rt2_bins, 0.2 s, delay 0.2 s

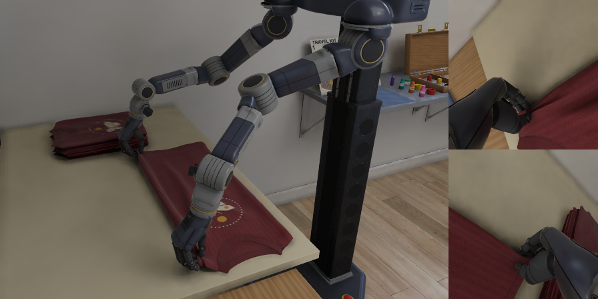R 600 -298 831, -31 0 -95, 95 0 -31, 7, tips 15 36 123, 21 57 126, 4 60 125, -14 62 124, -30 64 111. L 603 304 828, -31 0 -95, -95 0 31, 7, tips 15 -36 124, 21 -57 126, 3 -59 127, -14 -62 124, -31 -63 112. Base. Camera 867 1030 1505, -38 -81 -45, -91 42 0

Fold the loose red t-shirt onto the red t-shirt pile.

0 128 128 128 128 128 128 109 128 130 128 128 128 128 128 132 128 128 128 128 129 132 127 128 128 128 128 128 128 109 128 125 128 128 126 127 128 125 127 129 127 128 128 127 128 128 128 128
